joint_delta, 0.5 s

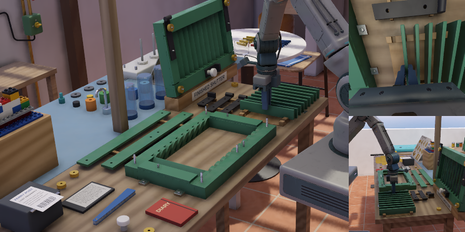R joints 9 40 -19 108 22 35 -52, 511 -201 825, 0 0 -100, 17 -98 0, 7. Torso joints 498. Base. Camera -575 1304 1608, 66 -64 -40, -72 -69 -6

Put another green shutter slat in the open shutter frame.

R505421544498536662515493
